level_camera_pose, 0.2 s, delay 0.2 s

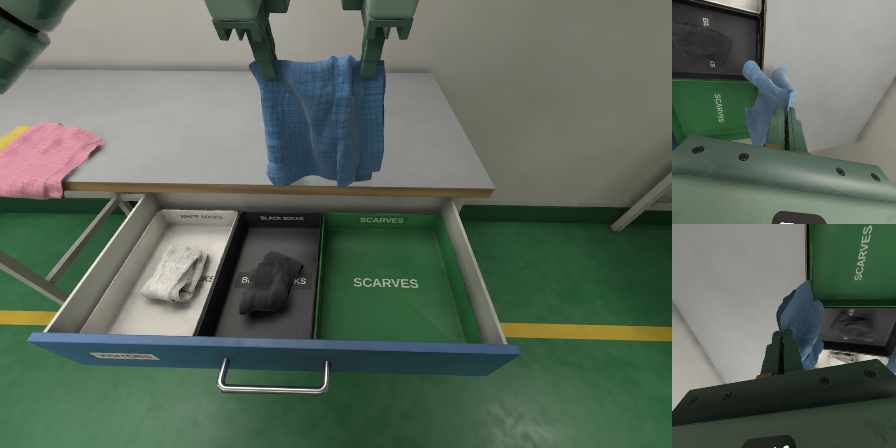R 45 136 420, -6 94 35, 8 35 -93, 3. L -93 137 418, 4 94 35, 11 -35 93, 2. Base. Head 0 48. Camera 516, 0 74 67, 100 0 0
R511534355494594535508535407003 L477534355504594535511465593002 B500500500 E500500

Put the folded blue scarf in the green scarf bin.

R521534351494595531509531405000 L486535351504595531511469594000
